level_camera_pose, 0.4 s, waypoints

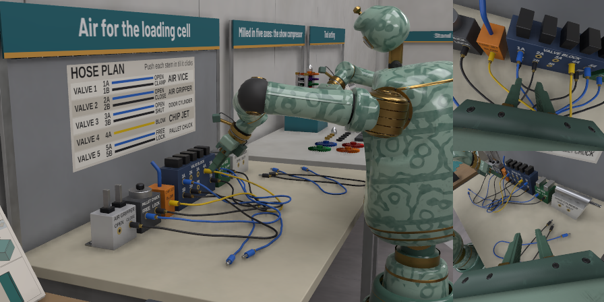R 335 263 2100, -65 64 -40, -52 1 86, 28. L -36 389 1692, -54 81 24, 40 -1 92, 28. Base. Camera 532, 0 20 98, 100 0 0
R584566775435564460448501586028 L491597673446581524540499592028 B500500500

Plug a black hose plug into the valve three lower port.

R584566776435564460448501586028 L491597674446581524540500592028 B500511500
